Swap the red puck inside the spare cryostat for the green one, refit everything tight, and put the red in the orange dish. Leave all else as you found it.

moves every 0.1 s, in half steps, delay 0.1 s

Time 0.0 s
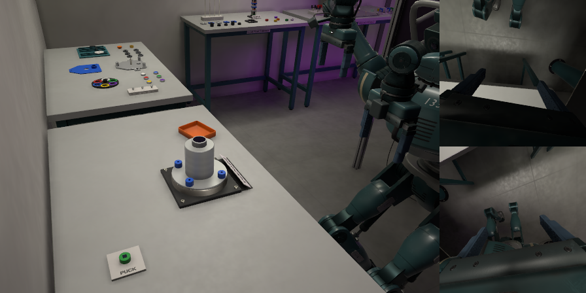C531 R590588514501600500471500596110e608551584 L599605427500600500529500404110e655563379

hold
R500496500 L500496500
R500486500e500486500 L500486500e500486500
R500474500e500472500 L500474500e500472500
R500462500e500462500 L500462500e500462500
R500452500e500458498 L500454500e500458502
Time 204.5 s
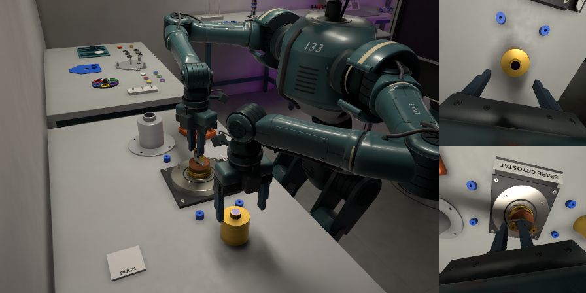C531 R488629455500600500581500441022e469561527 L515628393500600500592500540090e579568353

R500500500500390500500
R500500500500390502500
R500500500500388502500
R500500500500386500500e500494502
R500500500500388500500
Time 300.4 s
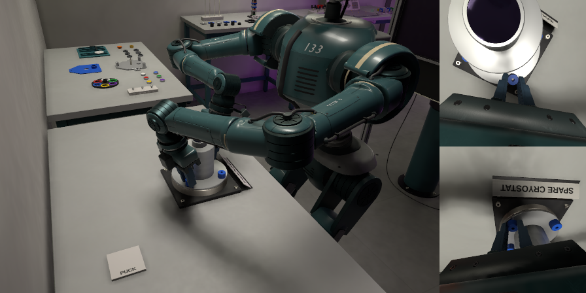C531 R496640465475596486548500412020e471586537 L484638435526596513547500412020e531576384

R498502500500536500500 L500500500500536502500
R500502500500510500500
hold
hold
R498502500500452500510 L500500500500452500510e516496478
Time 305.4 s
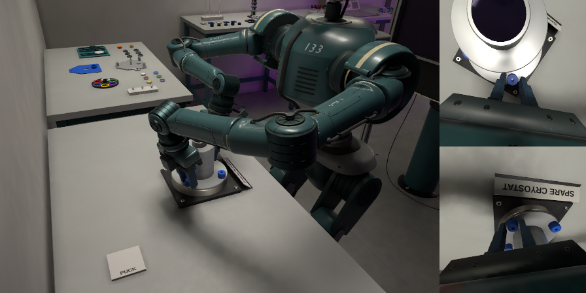C531 R496640465484596476583500444028e470581545 L484638435516596523582500443028e535575378

R502500500500388500500 L500498500500390500500
R500500500500394500500e502464524 L500500500500394500500
R500498500500394500500 L500500500500394500500
R500498500500400502497 L500500500500400500497
R500500500500436500500 L500498500502436500500
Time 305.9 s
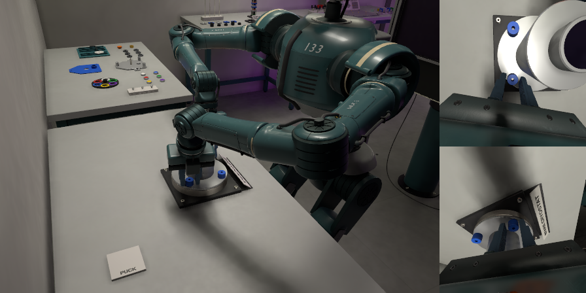C531 R496640465511596474593500538025e471574551 L484638435489596526593501537025e544573369

R500500500500480500475 L500500500502480498475
R500500500500536500500 L498500498500536498500
R498500500500582502500e502516502 L500502500500582500500
R498502500500602500500 L500502500500604500500
R498502500500606500500 L500502500500606500500
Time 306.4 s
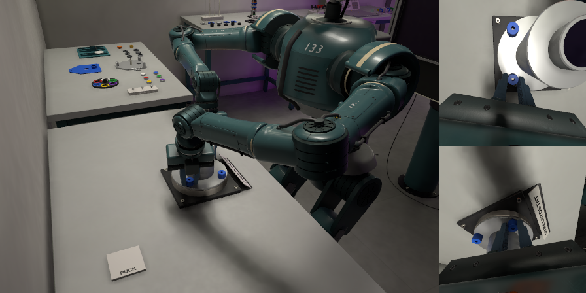C531 R496640465500596472600500501020e471577551 L484638435500596529600500499021e542574372

R498502500500608500500 L500502500500608500500
R498502500500614500500 L502502500500614500500
R498502500500616500500e497528438 L502502500500616500500
R498502500500616500505 L502502500500614500505
R500502500498588500500 L502502500500586500500
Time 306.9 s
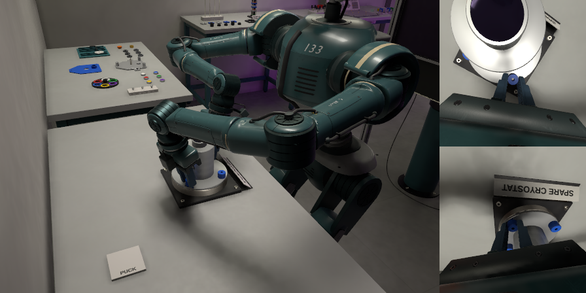C531 R496640465477596483560500420020e470583541 L484638435523596517559500419021e533575380

R500502500498544500500 L502502500500544500500
R500502500500514500500 L502500500500514500500
hold
hold
R500502500500452498510 L502502500500452500510e511494483
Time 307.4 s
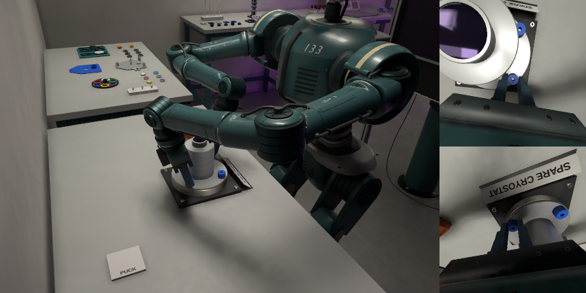C531 R496640465473596490533500406020e471586534 L484638435527596509532500405021e529575385

R500502500502404500508 L500502500500404500507
R500500500500384502500e498464568 L500500500500386500500
R502498500500386500500 L500498500500386500500
R500498500500388500500 L500500500500388500500
R500500498500392500500e503466530 L500500500500392500500
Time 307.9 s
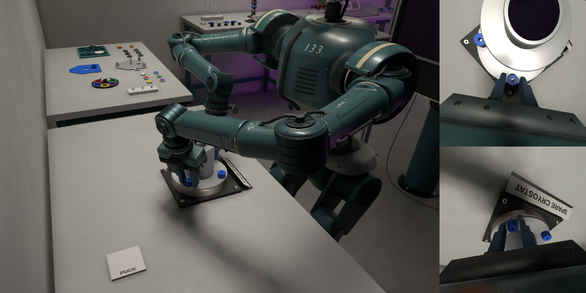C531 R496640465490596473593500464028e470580547 L484638435510596527593500464028e537575376

R500500498500392500500 L498500500500394500500
R498498500500394502496 L498498500500396500496
R500500502500420500500 L500500500500420500500
R500500500500460500473 L502500500502458500472
R500500500500514500500 L500500500502514498500
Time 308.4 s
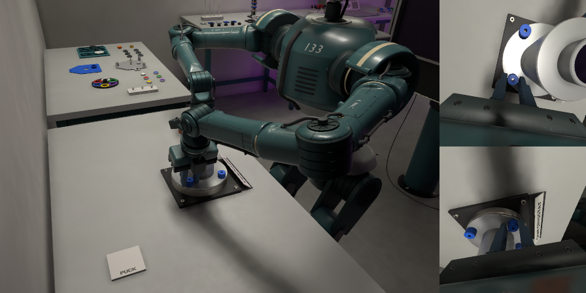C531 R496640465514596475588499548021e470574551 L484638435486596525588501547021e545572369

R500500500500566502500 L500500500500566498500
R498500500500596500500 L500500500500596500500
R500500500500604500500 L500500500500604500500
R500502500500608500500 L500500500500608500500
R500502500500612498500 L500500500500612500500
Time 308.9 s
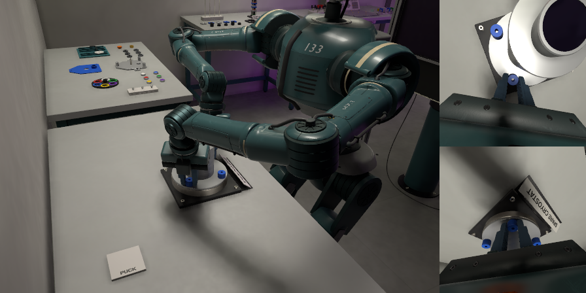C531 R496640465494596472598500479021e470577550 L484638435506596528598500478020e540575373

R500502500500614498500 L500500500500614500500
R500502500498616498500 L500500500500616500500e456492550
R500500500498602500505 L500500500500600500506
R500500500500562500500 L500500500500562500500
R500500500500508498510 L500500500500510500510
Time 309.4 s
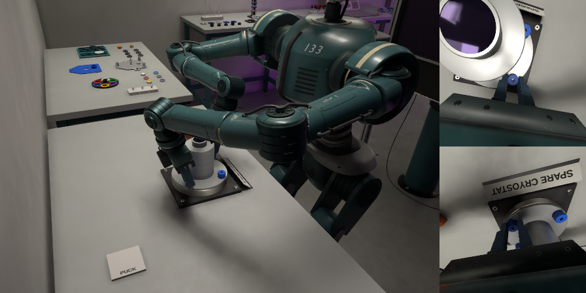C531 R496640465473596489538500407021e470585535 L484638435527596510537500407020e530574384

R500500500500448498507e497478532 L500500500500448502508
R500502500500404500500 L500500500500402502500
R500500500500386502500 L500500498500386500500
R502500500500386500500 L500500500500388500500
R500500500500390500500e502462546 L500500500500390500500
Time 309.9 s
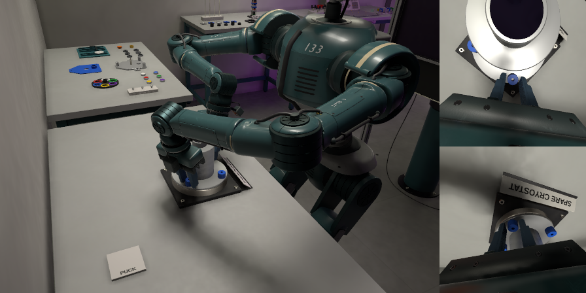C531 R496640465486596476587500450028e470581544 L484638434514596524586500449028e535575378

R500500500500392500500 L500500500500392500500
R500498500500394500500e501470516 L500500500502394500500e530484471
R500500500500396500497 L500500500502396500496
R500498498498428500500 L500498500500428500500
R502500500500470500473 L500500500500470500475
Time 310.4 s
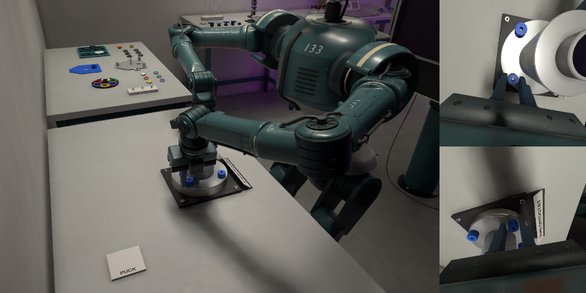C531 R496640465512596474591499542025e470573551 L484638435488596526591500541024e544572369

R500502500500524502500 L500500500500526498500
R498502500500574502500e502516504 L500502500500574498500
R498502500500600500500 L500502500500598500500
R498502502500608500500 L500502500500606500500
R500502502500608500500 L500502500500608500500
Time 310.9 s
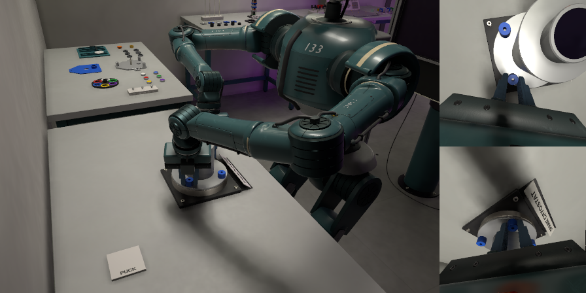C531 R496640465499596472600500495021e471575551 L484638435502596528600500494021e542573371

R500502502500612498500 L500502500500612500500
R500502502500614498500e497524440 L500502500500614500500
R500502500500616498500 L500502500500616500500
R502502500500596498504 L500502500500596500505
R502502500500552500500 L500502500500552500500
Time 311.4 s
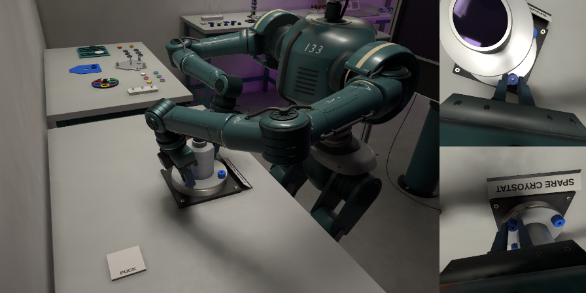C531 R496640465474596489540500409021e470584535 L484638435527596511539500408021e530575385

R502502500500496500510 L500502500500496500510
R502502500500436500507 L500502500500436502507
R498500500500398500500 L500500500500398502500e532496457
R498498500500386500500 L500498500500386500500
R500498500500386500500e503466556 L500498500500388500500
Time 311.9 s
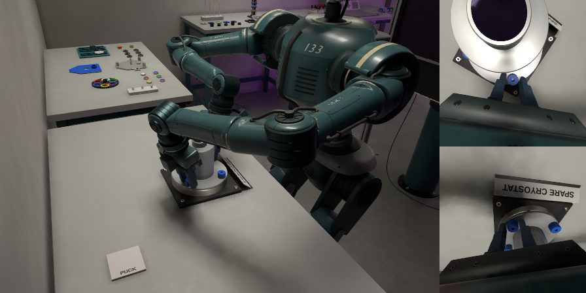C531 R496640465484596476583500445028e470580545 L484638435516596523583500444028e535574378

R500500500500390500500e502460542 L500500500500390500500
R500500500500394500500 L500500500500394500500
R500498500500396502500 L500500500500396500500
R500500500500400502497e498484504 L500500500500400500497
R500500500500436500500 L500500500502436500500
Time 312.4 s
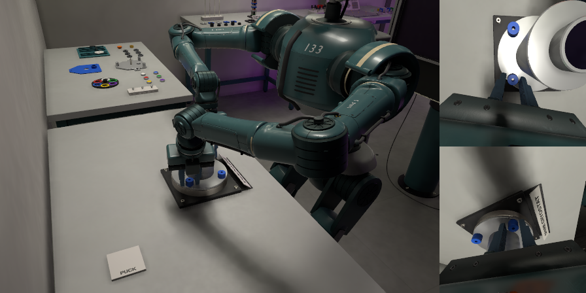C531 R496640465508596473595500530027e470574551 L484638435491596527596501529028e543573370

R502500498500480500475 L498498500502480500472
R502500500500536500500 L500500500500536498500
R500500500500580500500e502518504 L500502500498582498500
R500500500498602500500 L500502500500602500500
R500500500498608500500 L500500500502606500500
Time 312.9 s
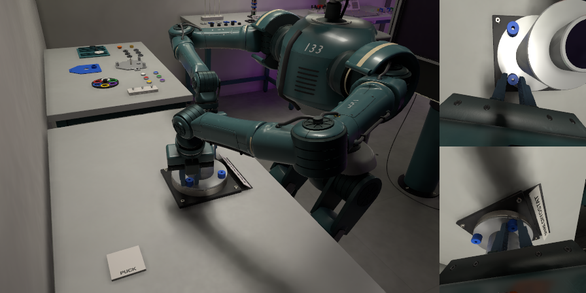C531 R496640465500596472600500500020e470575551 L484638435500596528600500499021e541573372

R500500500500608498500 L500500500500608500500
R500500500500612498500 L500500500500614500500
R500500500500614498500e497524438 L500500500500614500500
R500502500498616498505 L500500500500614502505
R500500500498590500500 L500500500500588502500
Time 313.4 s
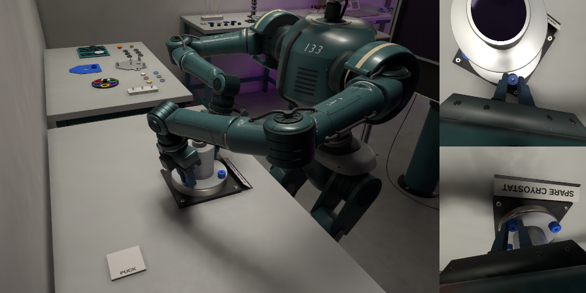C531 R496640465477596483560500420020e470581541 L484638435523596517559500419020e533575381

R500500500500544500500 L500500500500544500500
hold
hold
R500500500500492500510 L500500500500492500510
R500500500500452500508 L500500500500452500508e514496481
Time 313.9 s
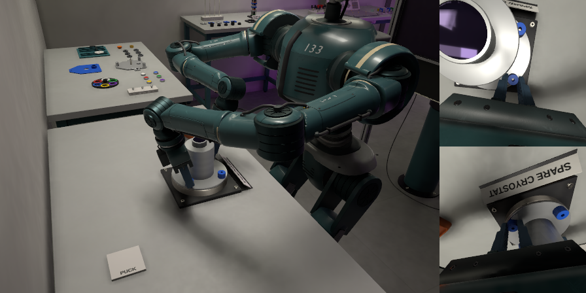C531 R496640465473596490535500406029e470584534 L484638435527596509534500406029e529575385

R500502500500410500500 L500500500500410500500
R500500500500390500500 L500500500500390500500
R502500500500384500500e501466562 L500500500500384500500
R500500500500388500500 L500500500500388500500
R500500500500392500500e503464534 L500500500500392500500e539486460
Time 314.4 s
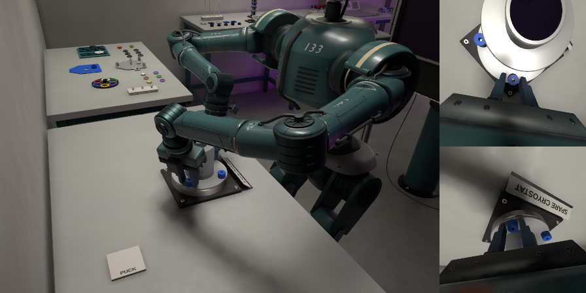C531 R496640465490596473594500465028e470578546 L484638435510596526593500464028e536575376

R500500500500394500500 L500500500500394500500
R500498500500396502496 L500498500500396500496
R500498500500420502500 L500500500500420500500
R500500498500458500472 L500500500500460500476
R500500500500514500500 L500500500500516500500
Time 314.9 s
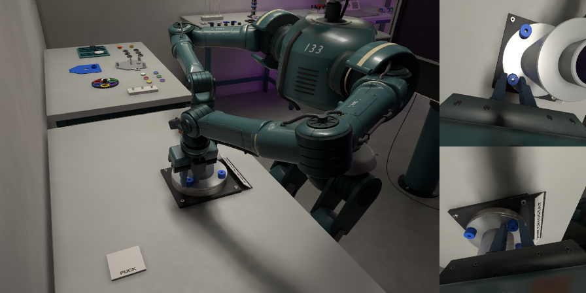C531 R496640465514596475589500547021e470572551 L484638435486596525589501546022e544571369

R498500500500566500500 L500500500500566498500
R498500500500596500500 L500500500500596498500
R498502500500606500500 L500502500502606500500
R500502500500608500500 L500502500502606500500
R500502500500610500500 L500502500500610500500
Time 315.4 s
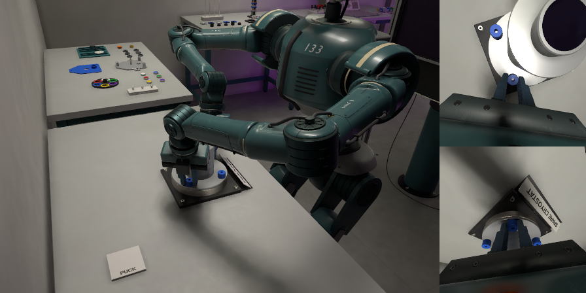C531 R496640465494596472598500479020e470575550 L484638435507596528597500477021e540574373

R500502500500614498500 L500502500500614500500
R500502500498616498500 L500500500500616502500e458492548
R500502500498602498505 L500500500500602502505
R500502500500562498500 L500500500500562500500
R500502500500510500510 L500500500500510500510
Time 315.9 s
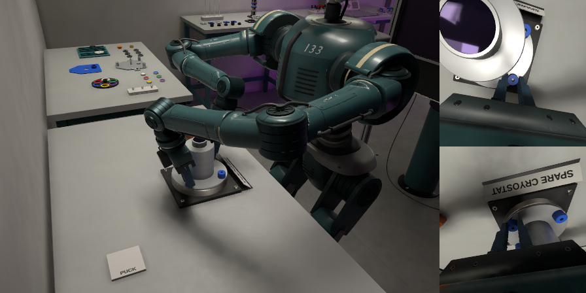C531 R496640465473596489538500407021e470583535 L484638435527596510536500407021e530574384

R500502500500448500507e497480532 L500500500500448500507
R502500500500404500500 L500502500500404500500
R500498500500386500500 L500500500500386500500
R500500500500386500500 L500500500500384500500
R500500500500390500500e504466544 L498500500500390500500
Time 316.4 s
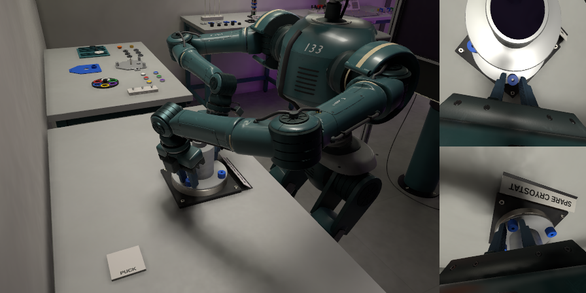C531 R496640465486596475586500450028e470579544 L484638435515596524586500449028e535574378

R500500500500392500500e502458526 L500500500500392500500
R500498500500396500500 L500498500500398500500
R500498500500400502497 L500500500500400500496
R500500500500428502500 L500500500500428500500
R502500500500464500474 L500498500500466500476
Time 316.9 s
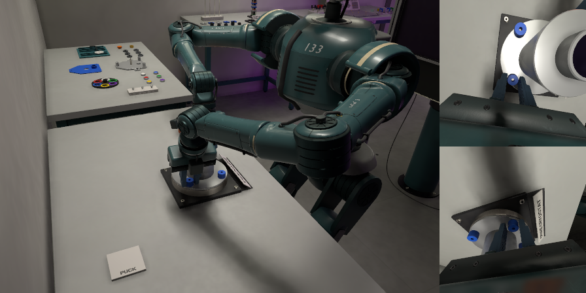C531 R496640465512596474591500541025e470572551 L484639435488596526592500540024e544572370

R500500500500516500500 L500500500500516498500
R498500500500564500500 L500502500500564498500
R500500500500590500500 L500502500500590500500
R500500500500596500500e497508488 L500502500500596500500
R500500500498596500500 L500502500500594500500
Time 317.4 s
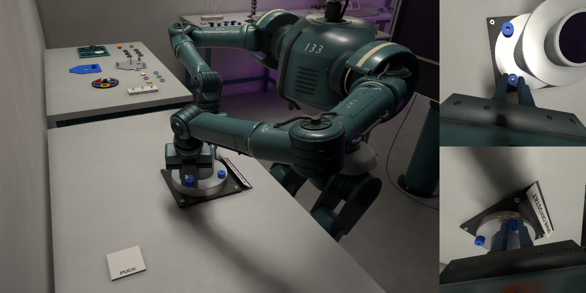C531 R496640465498596472600500493021e470573549 L484638435502596528600500492021e540573372

R500502500498596498500 L500502498500594500500
R500502500500596498500e494520458 L500502498500596500500
R500502500500596498500 L500502500500594500500
R500500500500572498500 L500502502500570500500
R500500500500534498500 L500502500500534500500
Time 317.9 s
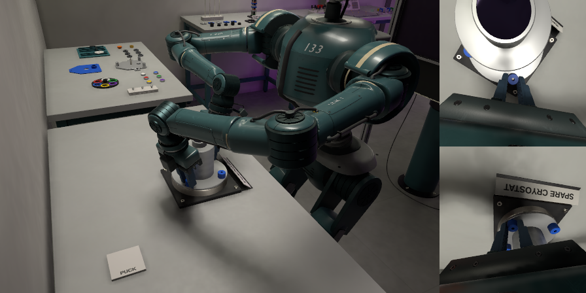C531 R496640465478596481567500426021e469577541 L484638435521596519567500425020e533575380

R500500500500510498500 L500502500500512500500
hold
hold
R500500500500534500500
R500502500500560500500e501512462
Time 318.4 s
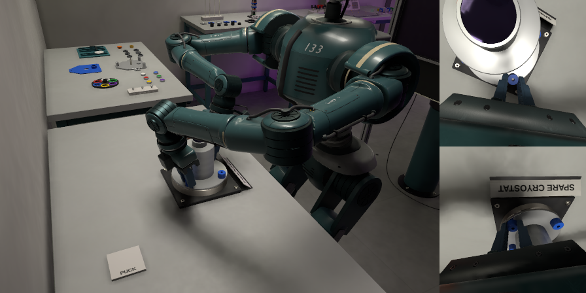C531 R496640465477596483559500419020e469579538 L484638435523596517560500420020e532575382

R500502500500548500500 Le500494500
R500500500500522498500
hold
hold
R500500500498502500510 L500502500500502500510
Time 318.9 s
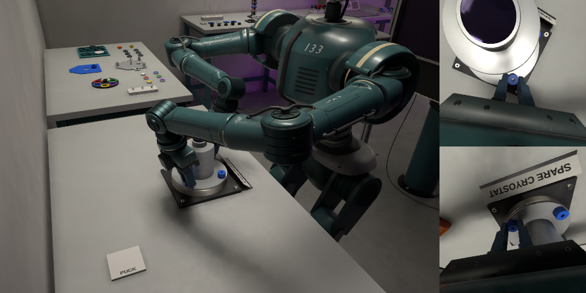C531 R496640465473596491534500406021e469580533 L484638435523596517560500420020e532574382

R500500500498502500507 L500502500500502500508
R500500500500500500500
hold
L500496500
R500492500 L500488500
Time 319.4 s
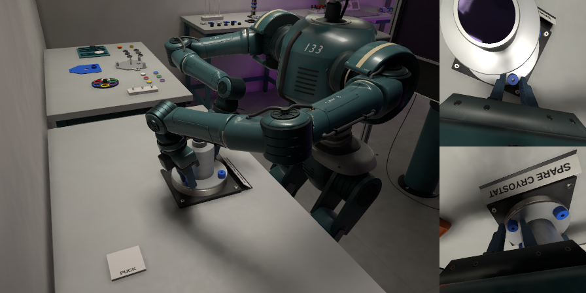C531 R496640465473596490533500406029e469580533 L484639435523596517559500420028e532574382

R500480502 L500476498
R503464508 L497458490500498502500
R502452518 L494440478
R493450535502496496500 L495426470496494504500
R481456554503490494532 L501420464495490507532
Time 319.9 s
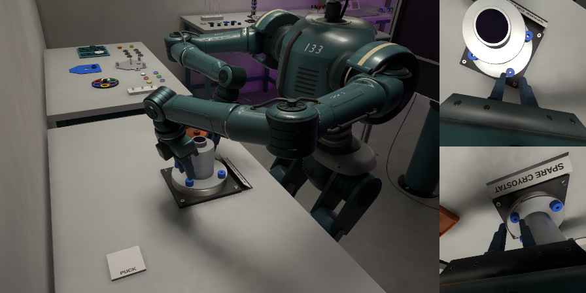C531 R496632468474596490534500406028e469577535 L483628431522596517560500420028e533570380

R460462566505486490500 L518426458491488509500
R444466569507484485500 L540442450489486511500
R436466572507482485500 L561466436489484511500
R434468572509482485500 L574484425491484511500e594478433
R432468570509482485500 L577494419489486511500
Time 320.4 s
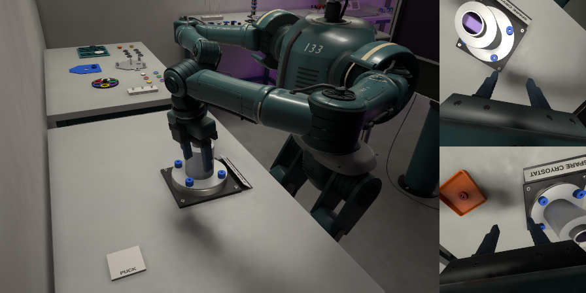C531 R483622486486599492546500411060e473570561 L493613417510599510570500429060e545560369

R434468570509480485500 L577494419489486509500
R440470566509482487500 L573496423489486507500
R449474555509484489500e519484530 L564496432491488507500
R463484539507488493500 L546498452492492505500
R478490524504494498500 L528498471494494503500
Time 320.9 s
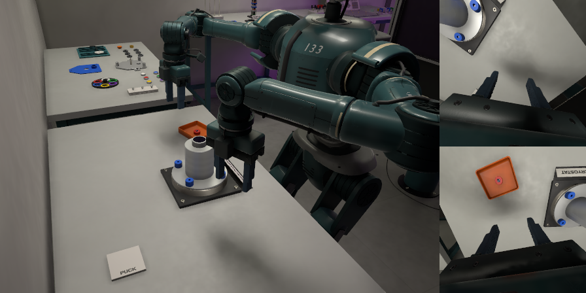C531 R467614503499600498559499420060e481567577 L511611397500600502578501438060e572559356

R489496511 L511498489
hold
L500500500
hold
hold
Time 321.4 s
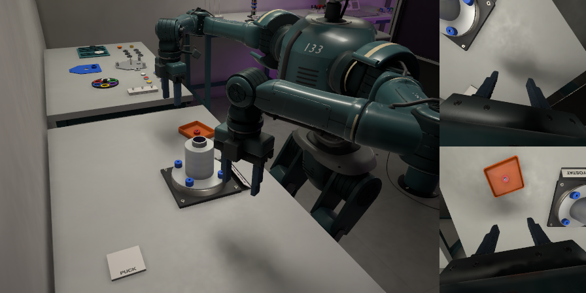C531 R465613505500600500561500421060e482566578 L514611395500600500580500439060e578559354

hold
hold
hold
hold
hold
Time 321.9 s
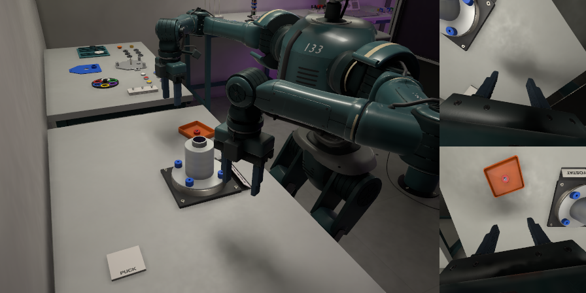C531 R465613505500600500561500421060e482566578 L514611395500600500580500439060e578559354

done
